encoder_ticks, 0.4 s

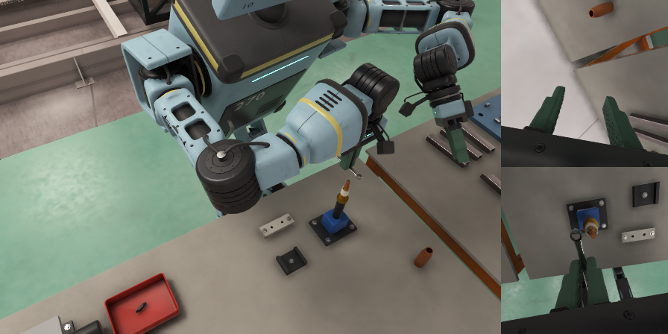R joints 122 13 -80 104 -81 100 95, 409 0 1042, 0 -1 -100, -5 -100 1, 8. L joints 115 58 -81 127 -128 70 -63, 551 205 1060, 75 -18 -64, -38 68 -63, 49. Torso joints 418. Base. Camera 713 -511 1691, -50 39 -77, 60 80 2
3438,2200,1137,3230,1126,3187,3127,8,3361,2707,1121,3498,595,2841,1327,49,418,0,0,2048

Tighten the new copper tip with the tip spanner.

3437,2207,1138,3239,1126,3187,3129,0,3356,2706,1124,3497,594,2839,1343,46,418,0,0,2048
